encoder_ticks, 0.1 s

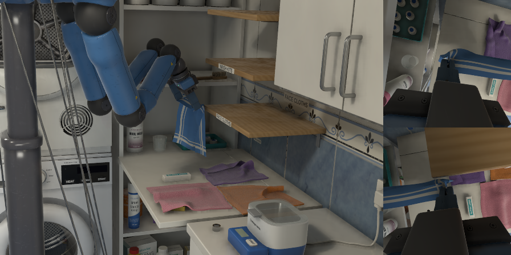R joints -45 25 102 -20 -105 36, 518 109 262, 48 0 -87, -1 -100 -1, 2. L joints 17 11 125 8 -110 -12, 518 317 261, 44 -1 -90, 0 -100 1, 2. Torso joints 804. Base. Camera -193 -1688 677, 35 90 -25, 94 -35 3
1541,2332,3211,1815,858,2460,2,2240,2174,3466,2143,795,1907,2,804,0,0,2048

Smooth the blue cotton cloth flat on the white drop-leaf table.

1541,2345,3219,1807,844,2446,0,2240,2185,3478,2145,785,1909,1,804,0,0,2048
